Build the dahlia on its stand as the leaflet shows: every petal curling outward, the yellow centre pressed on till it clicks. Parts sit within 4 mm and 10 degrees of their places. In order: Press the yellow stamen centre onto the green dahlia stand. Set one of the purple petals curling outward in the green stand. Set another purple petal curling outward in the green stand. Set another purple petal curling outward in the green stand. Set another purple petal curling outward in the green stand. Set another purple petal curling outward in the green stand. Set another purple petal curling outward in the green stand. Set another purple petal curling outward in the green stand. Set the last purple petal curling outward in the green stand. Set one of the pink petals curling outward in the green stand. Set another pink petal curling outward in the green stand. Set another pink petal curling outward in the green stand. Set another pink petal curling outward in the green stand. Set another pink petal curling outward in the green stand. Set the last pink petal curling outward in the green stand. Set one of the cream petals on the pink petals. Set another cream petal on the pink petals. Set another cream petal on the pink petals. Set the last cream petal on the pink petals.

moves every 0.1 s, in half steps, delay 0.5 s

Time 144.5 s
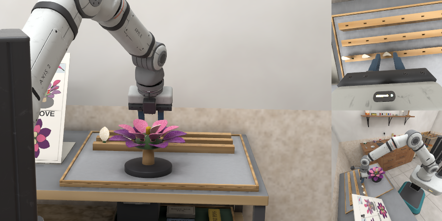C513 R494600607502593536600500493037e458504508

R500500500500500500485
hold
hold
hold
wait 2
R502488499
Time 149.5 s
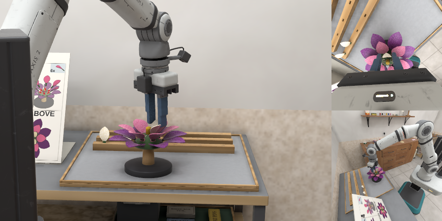C513 R497584572504600504565501424030e455491492

R448486582515450488500
R439520598521440488500
R438546601524434489500
R446558593524436489500
R457566578521446492500
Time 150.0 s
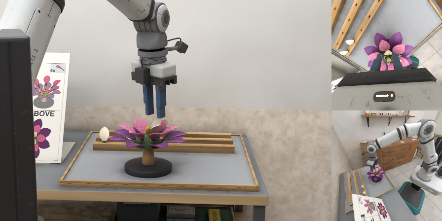C513 R495578574506600506569501428030e453489491

R470564561518458495500
R483556539513470499500
R493542522508482499500
hold
R499506503
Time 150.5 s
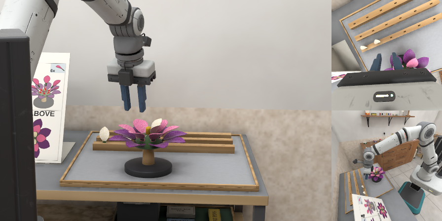C513 R482582596508596526595500470030e449493498

hold
hold
R501508502501500502506
R500518506
R502526510500500500500
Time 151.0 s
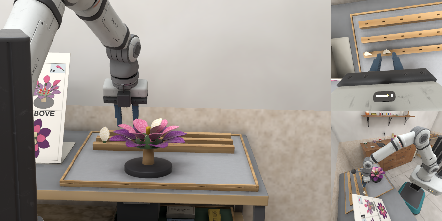C513 R478594606503593536600500493030e450498505

R500526511
R499522509
R500516506
R501510504
hold
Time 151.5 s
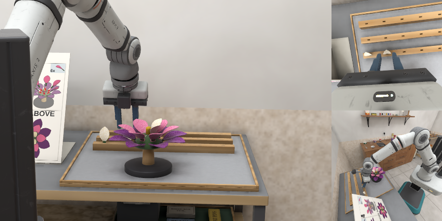C513 R478597607502593536600501493036e450500507

hold
hold
R500500500500500500485
hold
hold
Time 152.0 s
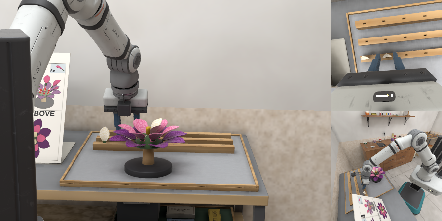C513 R478601609502593536600500493036e451502509

hold
hold
hold
R499490498
R499474498
R500452496498494501500
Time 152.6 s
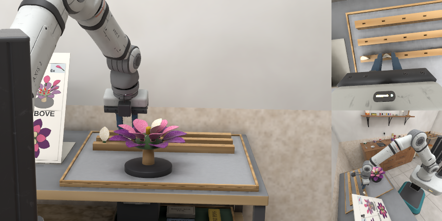C513 R478601609502593536600500493025e451502509

R502434489494486500500
R506420472489472500500
R509410452485460499500
R515412432481450496500
R518420418479444495500
R521438409478442493500
R526458400479444491500
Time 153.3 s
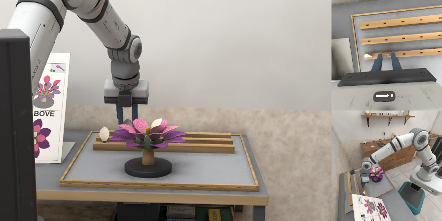C513 R478591607500594534600500500025e450498504

R527490406483452489500
R523522425486462492500
R516542453489472493500
R512542476494482496500
R507528489497490497500
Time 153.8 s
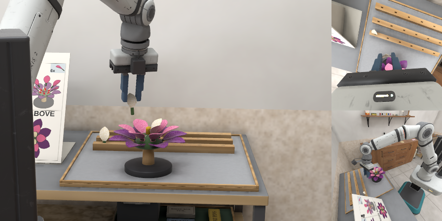C513 R482572588492598516590500543025e451490494

R502514495
hold
R500500500
hold
hold
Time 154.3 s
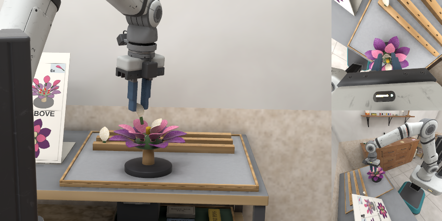C513 R486577575495600506576500565025e452489491

R502504499496502495500
R502508499490502491500
R502512499488502492500
R501512497492502495500
R502512495
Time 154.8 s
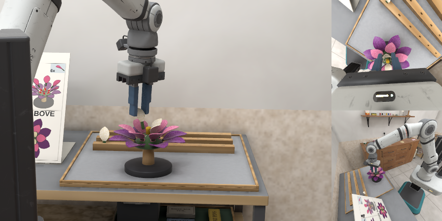C513 R486579574495600505575500566025e452489491

R502510495
R503512497
R503510497
R503510497
R503510497
